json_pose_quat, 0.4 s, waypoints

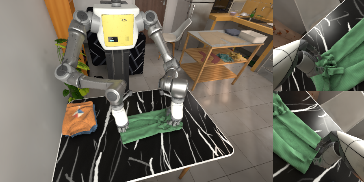R 660 -69 809, -37 -7 -93, 91 19 -37, 26, tips 15 30 134, 25 72 136, 7 72 135, -12 72 132. L 694 209 828, -39 2 -92, -92 5 39, 25, tips 15 -30 134, 25 -71 136, 7 -71 135, -11 -72 131. Base. Camera 1094 -113 1461, -71 20 -67, 23 97 4
{"right": {"position": [0.660, -0.069, 0.809], "rotation": [0.124, -0.621, -0.760, 0.145], "gripper": 0.026, "thumb": [0.015, 0.030, 0.134], "index": [0.025, 0.072, 0.136], "middle": [0.007, 0.072, 0.135], "ring": [-0.012, 0.072, 0.132]}, "left": {"position": [0.694, 0.209, 0.828], "rotation": [0.138, 0.673, -0.712, -0.142], "gripper": 0.025, "thumb": [0.015, -0.030, 0.134], "index": [0.025, -0.071, 0.136], "middle": [0.007, -0.071, 0.135], "ring": [-0.011, -0.072, 0.131]}, "base": [0.000, 0.000, 0.000]}

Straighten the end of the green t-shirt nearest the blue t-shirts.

{"right": {"position": [0.629, -0.075, 0.827], "rotation": [0.049, -0.442, -0.891, 0.088], "gripper": 0.027, "thumb": [0.015, 0.029, 0.134], "ring": [-0.012, 0.073, 0.132]}, "left": {"position": [0.702, 0.160, 0.842], "rotation": [0.057, 0.524, -0.846, -0.086], "gripper": 0.027, "thumb": [0.016, -0.030, 0.134], "index": [0.025, -0.072, 0.136], "middle": [0.007, -0.073, 0.135], "ring": [-0.011, -0.073, 0.131]}}
